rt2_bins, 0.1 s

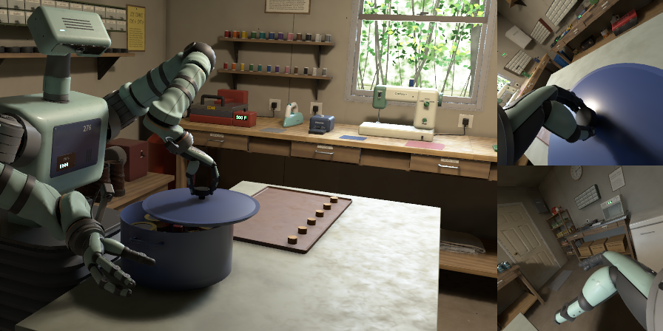R 555 -425 208, 92 18 -34, 19 -98 0, 81, tips 13 -10 103, 20 86 105, 5 88 105. L 440 45 213, 1 0 -100, -72 -69 0, 29, tips 13 -17 105, 21 -59 106, 5 -59 105. Base. Camera 979 -1097 571, -34 91 -23, 93 35 5

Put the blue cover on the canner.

0 128 128 128 128 128 128 0 128 128 128 128 128 128 128 128 128 114 127 127 128 128 138 209 128 128 128 128 128 128 128 128 128 128 128 128
